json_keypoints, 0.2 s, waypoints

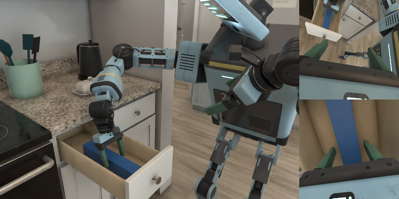R 511 -354 762, -1 27 -96, 100 0 0, 77. L 463 24 1111, -30 -74 -61, -93 7 37, 110. Camera 1008 211 1328, -73 -57 -39, -62 79 1
{"right": {"points": [511.9, -386.4, 877.5, 462.7, -353.9, 762.2, 559.8, -353.7, 761.8]}, "left": {"points": [498.9, 111.8, 1183.7, 403.1, 27.9, 1134.6, 523.6, 19.1, 1086.6]}}

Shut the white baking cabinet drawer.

{"right": {"points": [511.9, -386.5, 927.5, 462.7, -354.1, 812.2, 559.7, -353.7, 811.8]}, "left": {"points": [498.7, 111.9, 1183.8, 403.0, 28.0, 1134.6, 523.5, 19.3, 1086.7]}}
